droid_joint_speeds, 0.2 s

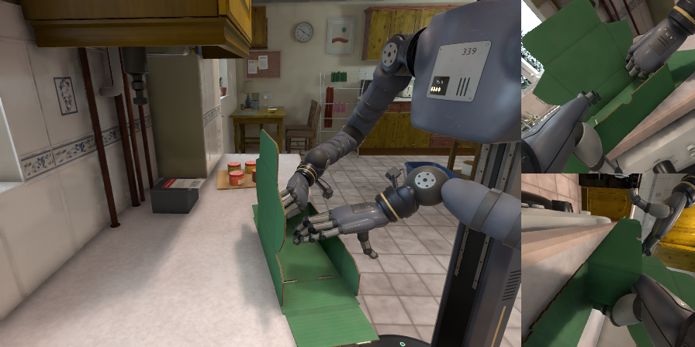R joints 2 38 -38 114 20 -26 -56, 489 -116 945, 84 -5 -54, 7 100 1, 0, tips 15 41 124, 21 52 126, 4 54 125, -12 54 121, -28 51 109. L joints 7 35 -52 126 -8 -60 50, 407 62 950, 23 -15 -96, -92 30 -26, 96, tips 15 37 106, 21 -130 107, 4 -130 108, -13 -131 105, -30 -124 85. Torso joints 846. Base. Camera 680 547 1305, -22 -92 -32, -97 24 -1

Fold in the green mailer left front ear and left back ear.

[-0.01, -0.01, 0.00, 0.00, -0.01, -0.01, 0.00, 1.00, 0.000, 0.000, 0.000, 0.000, 0.000, 0.000, 0.000, 0.000, 0.000, 0.000, 0.000, 0.000, 0.000, 0.000, 0.000, 0.11, 0.39, 0.27, -0.05, 0.98, 0.30, 0.27, 0.00, 0.000, 0.000, 0.000, 0.000, 0.000, 0.000, 0.000, 0.000, 0.000, 0.000, 0.000, 0.000, 0.000, 0.000, 0.000, 0.003, 0.000, 0.000, 0.00]
